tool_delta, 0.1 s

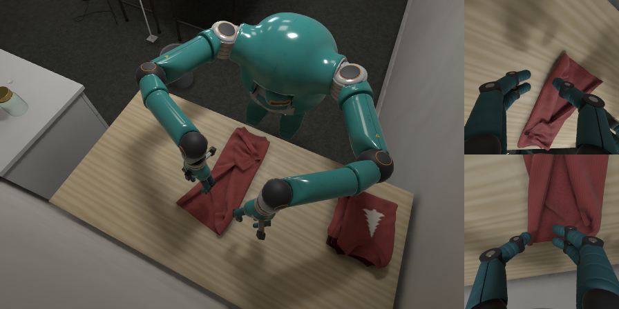R -102 844 312, -4 100 -7, 81 -1 -58, 33, tips 0 -26 146, 12 24 147, -12 25 147. L 61 834 186, -22 97 -5, -97 -22 11, 34, tips 0 26 146, 12 -25 147, -12 -25 147. Base. Camera 950, 1 90 44, 100 -1 0

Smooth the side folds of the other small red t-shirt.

R477487501500500513501t500500500i500500500m500500500 L500500500t500499500i500501500m500500500 B500500500
